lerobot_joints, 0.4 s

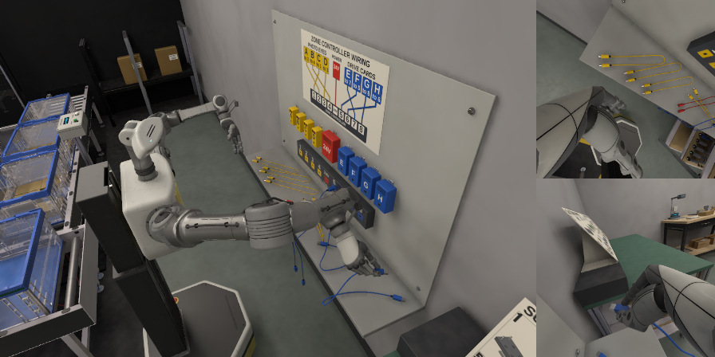R joints 112 74 -124 96 -115 89 -1, 628 -530 991, 59 -37 -72, -53 -85 1, 2, tips 17 38 134, 17 64 135, 7 49 67, -11 47 60. L joints 10 86 -5 92 -61 89 -109, 463 407 990, -24 -89 -38, -37 -28 89, 104, tips 9 10 133, 25 -112 135, 6 -113 135, -11 -113 131. Torso joints 632. Base. Camera 160 -1030 1856, 24 76 -60, 92 -37 -10
{"right_j1.pos": 111.6, "right_j2.pos": 74.1, "right_j3.pos": -124.0, "right_j4.pos": 96.4, "right_j5.pos": -115.4, "right_j6.pos": 89.0, "right_j7.pos": -0.9, "right_grip.pos": 2, "right_thumb_x.pos": 16.6, "right_thumb_y.pos": 38.5, "right_thumb_z.pos": 133.6, "right_index_x.pos": 17.0, "right_index_y.pos": 63.7, "right_index_z.pos": 134.8, "right_middle_x.pos": 7.0, "right_middle_y.pos": 48.9, "right_middle_z.pos": 67.4, "right_ring_x.pos": -10.9, "right_ring_y.pos": 46.6, "right_ring_z.pos": 60.5, "left_j1.pos": 10.3, "left_j2.pos": 86.2, "left_j3.pos": -5.1, "left_j4.pos": 91.9, "left_j5.pos": -60.6, "left_j6.pos": 88.9, "left_j7.pos": -109.1, "left_grip.pos": 100, "left_thumb_x.pos": 8.8, "left_thumb_y.pos": 10.0, "left_thumb_z.pos": 133.1, "left_index_x.pos": 24.9, "left_index_y.pos": -112.4, "left_index_z.pos": 134.9, "left_middle_x.pos": 6.5, "left_middle_y.pos": -112.6, "left_middle_z.pos": 135.3, "left_ring_x.pos": -11.4, "left_ring_y.pos": -113.2, "left_ring_z.pos": 131.3, "t1.pos": 632.4, "forward.pos": 0.0, "left.pos": 0.0, "turn_left.pos": 0.0}

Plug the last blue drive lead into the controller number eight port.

{"right_j1.pos": 123.7, "right_j2.pos": 79.4, "right_j3.pos": -122.4, "right_j4.pos": 101.6, "right_j5.pos": -114.9, "right_j6.pos": 90.8, "right_j7.pos": -14.1, "right_grip.pos": 0, "right_thumb_x.pos": 17.6, "right_thumb_y.pos": 61.5, "right_thumb_z.pos": 124.6, "right_index_x.pos": 21.2, "right_index_y.pos": 41.1, "right_index_z.pos": 124.9, "right_middle_x.pos": 6.9, "right_middle_y.pos": 48.5, "right_middle_z.pos": 67.7, "right_ring_x.pos": -10.9, "right_ring_y.pos": 45.9, "right_ring_z.pos": 60.8, "left_j1.pos": 10.4, "left_j2.pos": 86.2, "left_j3.pos": -5.2, "left_j4.pos": 92.0, "left_j5.pos": -60.6, "left_j6.pos": 89.0, "left_j7.pos": -109.0, "left_grip.pos": 100, "left_thumb_x.pos": 8.8, "left_thumb_y.pos": 9.9, "left_thumb_z.pos": 133.1, "left_index_x.pos": 24.9, "left_index_y.pos": -112.5, "left_index_z.pos": 134.8, "left_middle_x.pos": 6.5, "left_middle_y.pos": -112.6, "left_middle_z.pos": 135.3, "left_ring_x.pos": -11.4, "left_ring_y.pos": -113.2, "left_ring_z.pos": 131.3, "t1.pos": 632.0, "forward.pos": 0.1, "left.pos": 0.0, "turn_left.pos": 0.0}
